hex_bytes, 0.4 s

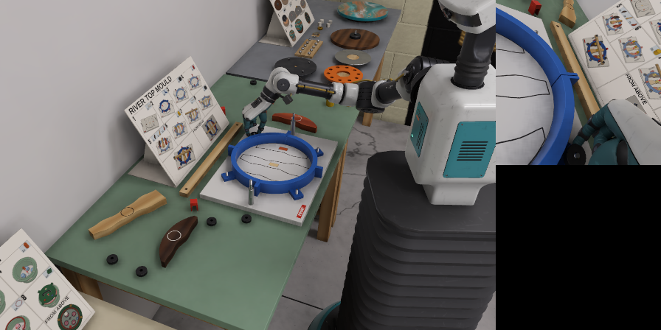R 17 922 1367, 0 100 -1, -93 0 -37, 12, tips 8 28 124, 15 64 125, 7 45 63, -10 43 56, -22 42 51. Base. Camera 970, 0 61 79, 100 1 0

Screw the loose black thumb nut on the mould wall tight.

8028027A3800800800CD47496598787C296E874800800800800800800800800800800800800
